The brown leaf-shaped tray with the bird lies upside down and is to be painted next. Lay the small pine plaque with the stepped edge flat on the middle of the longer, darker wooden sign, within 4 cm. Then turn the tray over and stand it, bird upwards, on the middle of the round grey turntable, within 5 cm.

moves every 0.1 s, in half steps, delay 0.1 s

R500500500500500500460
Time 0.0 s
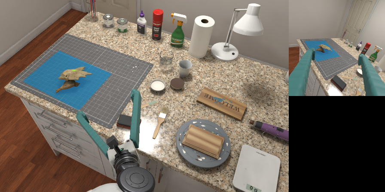C552 R469685390472537588591482537190e400611221

R506502500499502498460
R514506501497504500460
R531512502493508501500
R549520505489514499500
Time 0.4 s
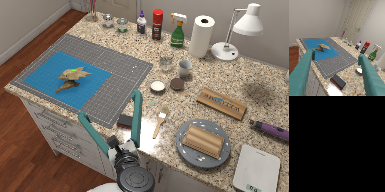C552 R472687390474539588592483535183e401611222

R568528504486522499460
R583536504483528499500
R593540506484532500500
R596540506487536501500
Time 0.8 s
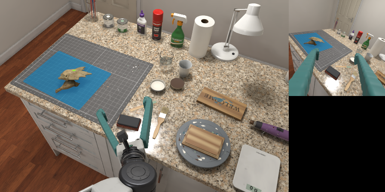C552 R489694391489549587597486520148e403611222

R592538505493540501500
R586536504496542501500
R582534503498542504500
R578532504501542504500
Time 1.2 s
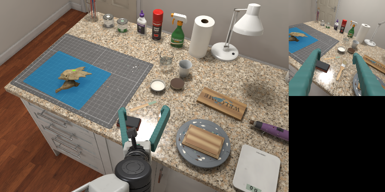C552 R510702393513552585599491490143e405611221

R572530503503542503500
R566528503505540503500
R564526503507540505500
R561526503505540506500
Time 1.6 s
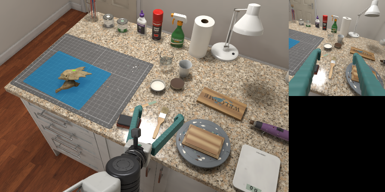C552 R522708394532550581594495466143e409610218

R557524501505540506500
R555522502507538505500
R552520502507538505500
R549522502505538506500
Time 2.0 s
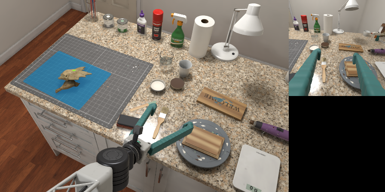C552 R534712394551548571581502441143e417609220

R547520499502538506500
R545520500501538504500
R544518501501538504500
R541518501501538504500
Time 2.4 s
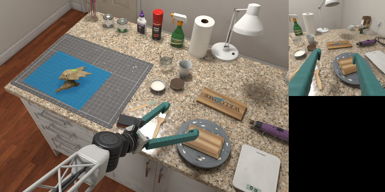C552 R544717394566550556562506421143e427607230

R540520500500538503500
R538518498498538504500
R536520498498538504500
R531520496497538503500
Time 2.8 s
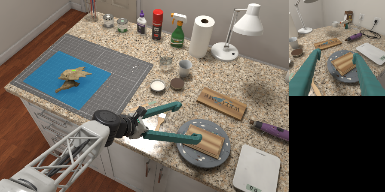C552 R552721394577553535537508408143e435606248

R530520498494538502500
R529518496495538504500
R529518496495540504500
R527516495496540501500
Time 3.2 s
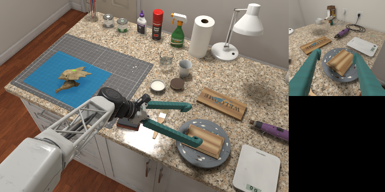C552 R558725393581557511510506401143e441608270

R524516497496540501500
R524514497496538501500
R524516497495538504500
R523514496497538503500
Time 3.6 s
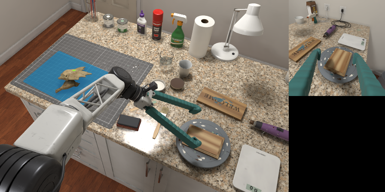C552 R563728392579560487482503402143e448613293

R520512496496534501500
R514510498496528501500
R511508498498520501500
R509506498500514500500
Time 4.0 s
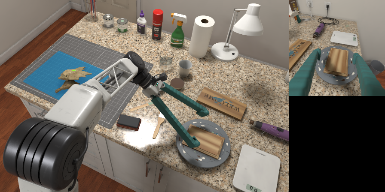C552 R567731392573562470462500408143e454618309

hold
R503500500499502498500
hold
hold
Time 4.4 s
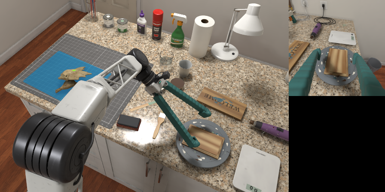C552 R568731392572561467458500409143e455619312

hold
R503508497
R508516493
R514526488
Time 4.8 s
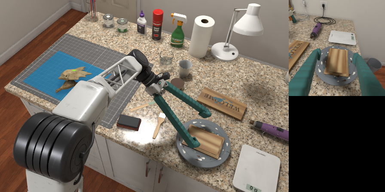C552 R568733391572561467459500409143e456620312

R517536483
R521544482500502500500
R521544482
R517538485
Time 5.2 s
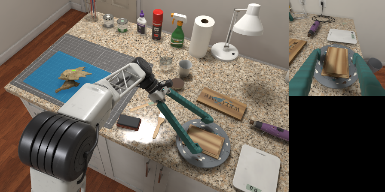C552 R573742387572561466458500409143e458621314

R511526491
R506514495
R503508497
hold
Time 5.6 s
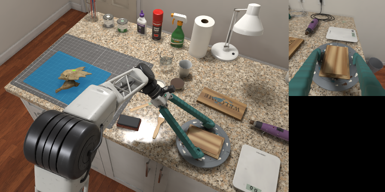C552 R574745386572561466458500409144e459621314

hold
R500502500500500500490
R500502500500500500490
R500502500500500500490
hold
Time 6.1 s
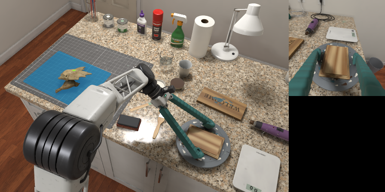C552 R574745386572561467458500409137e459621314

R501504502500500500460
R501504502500500500490
R503504500500500500490
R502504499500500500490
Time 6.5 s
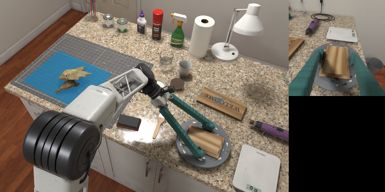C552 R574745386572561467458500409116e459621314

R502506499500500500479
hold
hold
hold
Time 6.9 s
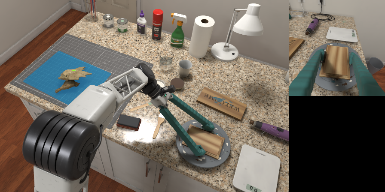C552 R574745386572561467458500409113e459621314

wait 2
R503500500
R504494505
R510480515
R518468530500502500500
R527462549
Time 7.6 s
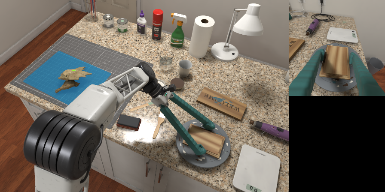C552 R576742388572561467458500409113e460622316

R535466565499502498500
R546474580499502496500
R552484590499502496500
R553492594499502496500
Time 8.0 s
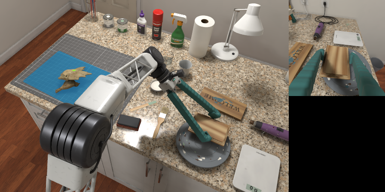C552 R584735403569563464455499411113e467630330

R555498596
R555500596500500494500
R553504597500500494500
R552512593500500494500
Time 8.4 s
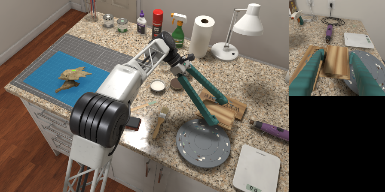C552 R596735426567563462452498412113e477645350

R551518588499500493500
R543522574
R533526559500500494500
R523522541
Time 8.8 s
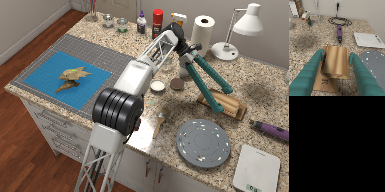C552 R605739441568562460450498413113e484662366

R514516525
R506506510
hold
hold
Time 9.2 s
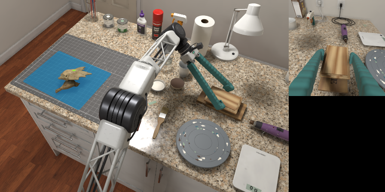C552 R607742446569561461451499413113e485665369

hold
R500506500
R502514499
R500522497
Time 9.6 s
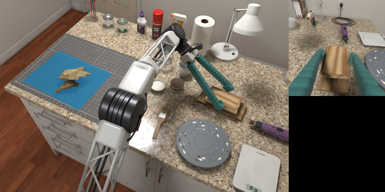C552 R607743446569561461451500413113e485665369

R499524498
R499518498
R499510498501500502514
hold
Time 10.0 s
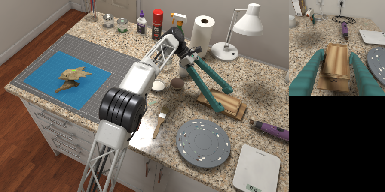C552 R607747446569561461451500413113e485665369

R500502500
hold
hold
hold
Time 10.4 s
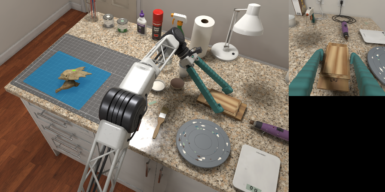C552 R607748446569561461451500413128e486665369

hold
hold
R497488500
R491474502
R483460505496494501500
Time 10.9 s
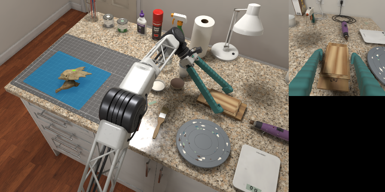C552 R607746446569561461451500413128e485664369

R474454507493486504500
R463446506488478505500
R454444506484470506500
R447450504483464507500
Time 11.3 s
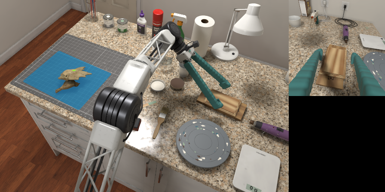C552 R600736447572561466462492408128e478655362

R446454502481462509500
R442454503480460507500
R443456505480460507500
R442454503480460507500
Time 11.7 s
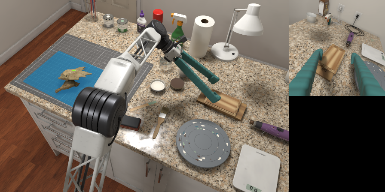C552 R588726448578559478491476403128e466641348

R443458502480460507540
R440462502478460506540
R439468503478460506540
R437480504477460504540
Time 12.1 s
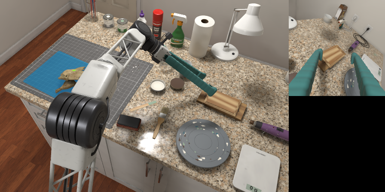C552 R574717449581558494523459412128e457629333

R435488504479460503540
R432494504477462501540
R433496503477462501540
R432500504477460501539
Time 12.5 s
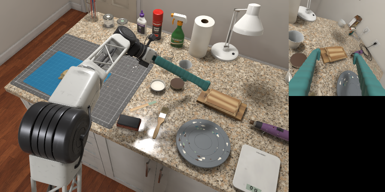C552 R561715449582558506544446428155e449622319

R432498501476460500500
R429498504476460497500
R430500505476462497500
R429498504478462496500
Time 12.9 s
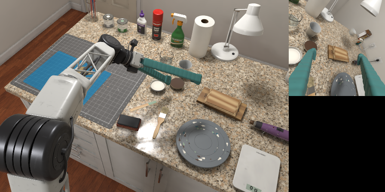C552 R544715450580557521560432458190e443616306

R430498503478462496500
R429498504479460494500
R429498504478460493500
R429498504476460491500
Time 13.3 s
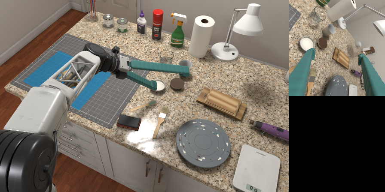C552 R531715451576556533563424484190e439612294

R429500504478462490500
R429500504479462489500
R426500504479460489500
R428498502481460487500
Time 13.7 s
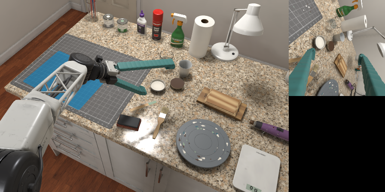C552 R515714452571554545554417515190e436610283

R428498502480462486500
R429498504481462485500
R427500505481462485500
R426500504481462482500
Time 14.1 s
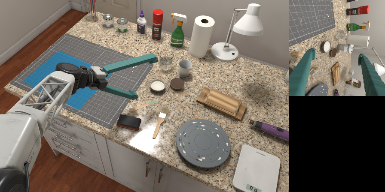C552 R500714452564553556535415540190e434608274

R426500504483462480500
R426498504483462480500
R428498502483462480500
R426498504484462479500
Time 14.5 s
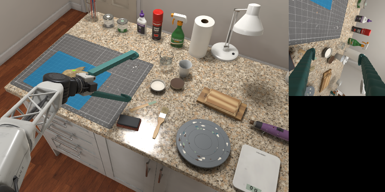C552 R484713453556551565508418557190e433607266

R426500504484462479500
R426498504486462478500
R426500504487462476500
R426500504486462475500
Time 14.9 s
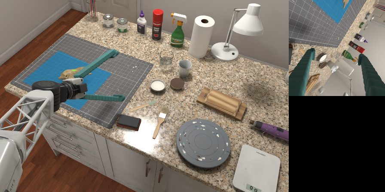C552 R468713454546549574477426563190e433606260

R426498504488464474500
R426498504489464475500
R425500505489464475500
R426502504489464472500
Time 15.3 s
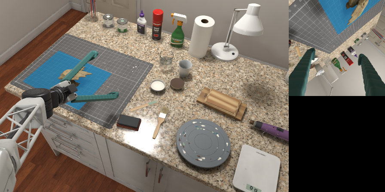C552 R449713455535547581443442558190e433606256

R426506506491464471500
R427510508491464471500
R430514511489466472500
R431520513489466472500
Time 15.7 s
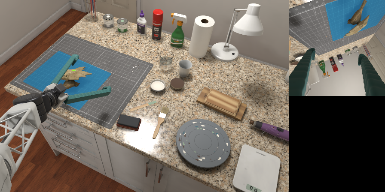C552 R436715456526546585421460547190e433606256

R432526514491466471500
R434530516491466471500
R431530515492466470500
R431528515492466470500
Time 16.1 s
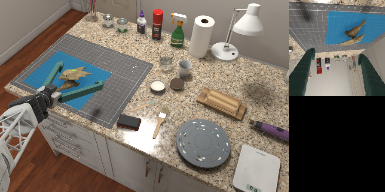C552 R421720459517548586406483528190e431606261

R434526516492466470500
R440524513493468474500
R450520509494474478500
R464514508497482484500
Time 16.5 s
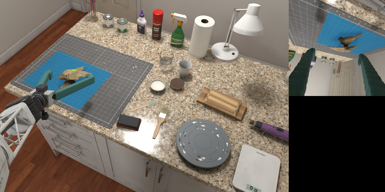C552 R407726462508549587400505506190e429607266

R478508506498488491500
R491502502500492497500
R497500500
hold
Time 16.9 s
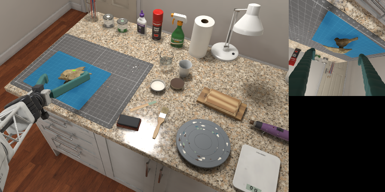C552 R403728463505550587401512499190e429607267

hold
R502504506502502499500
R502512511505504496500
R500522521510504494500
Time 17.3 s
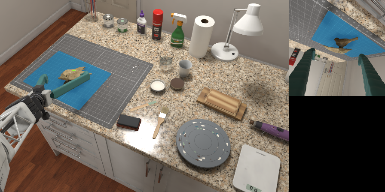C552 R403728464506549587401512499190e428607269

R501526528516504494500
R500532537519500497500
R499536541521498500500
R499540544520496501500
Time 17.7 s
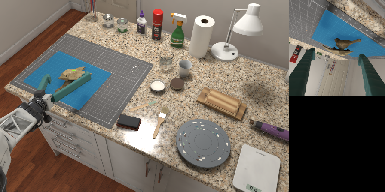C552 R404735470508539592401516502190e424610283

R497542545515496502500
R500540543510498505500
R502534536505498503500
R501522526
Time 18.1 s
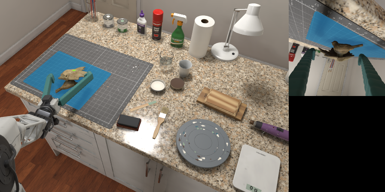C552 R403743480506531595401513502190e420614299

R502512514
R501504507
hold
hold
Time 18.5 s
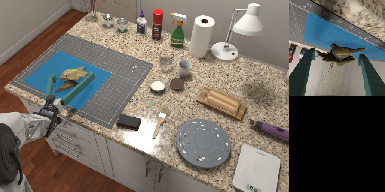C552 R403746483505530595401513501190e420615302

R502500499500500500460
R502500499500500500460
R502500499500500500460
R500500500500500500460
R500500500500500500460
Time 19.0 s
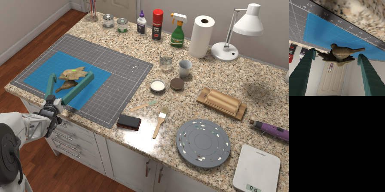C552 R404746482505530595401513501177e420615302

R500500500500500500462
hold
hold
hold
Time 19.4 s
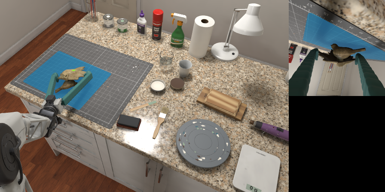C552 R403746482505531595401513501162e420615302

hold
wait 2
R500492500
R502484499
R509472495498502504500
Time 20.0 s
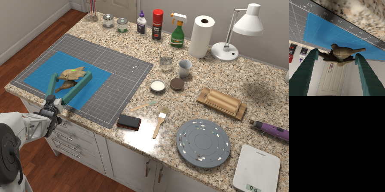C552 R403745483505530595401513501162e420615301

R518458490498506510500
R531442481498508515500
R543434476496510520500
R553428469496512525500
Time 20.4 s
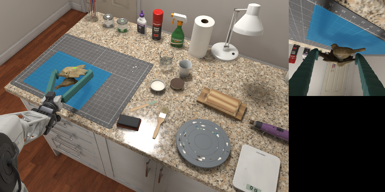C552 R410734479507533594400503506162e425611289

R560430466495514531500
R566432460496516532500
R569434461495516534500
R571444459495518534500
